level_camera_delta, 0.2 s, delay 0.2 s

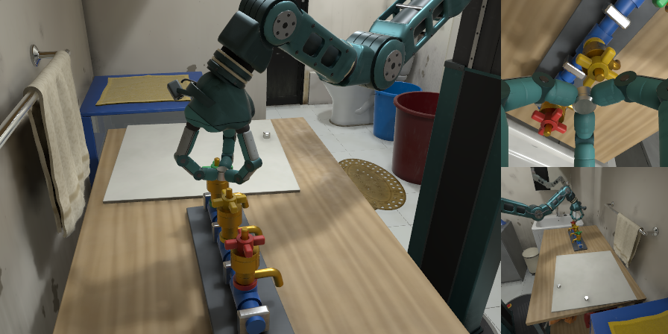R -41 329 596, 0 100 1, 93 0 36, 14, tips 0 -16 135, 13 8 135, -13 8 135. Base. Camera 504, 0 46 89, 100 0 0

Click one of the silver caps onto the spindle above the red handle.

R531502416500486500486t500510493i485491489m515492488 B500500500
